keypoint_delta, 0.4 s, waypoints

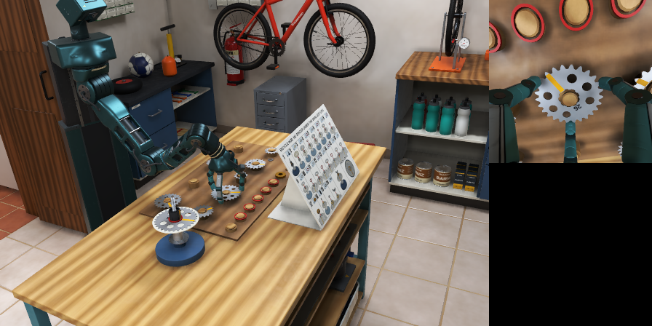R -124 811 1410, 0 100 0, -95 0 -32, 101, tips 0 -61 153, 50 29 153, -49 29 153. Base. Camera 849, -3 45 89, 100 7 0

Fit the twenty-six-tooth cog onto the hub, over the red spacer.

R498468493485500495513499505t500504500i494497500m506497500
